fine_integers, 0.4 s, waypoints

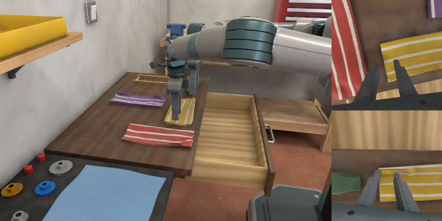R 607 -79 865, -1 9 -100, 12 99 9, 32. L 644 150 860, 0 -14 -99, -1 -99 14, 32. Base. Camera 492 1058 1333, 19 -88 -45, -98 -21 1
60677,-7889,86470,-1854,-31205,-1442,3206,64412,15031,86011,30059,-84,49,3240,0,0,0

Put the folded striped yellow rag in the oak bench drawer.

64536,-7945,84440,-148,-31350,-1920,3506,64040,14132,84496,30194,-89,61,3240,23,-18,0
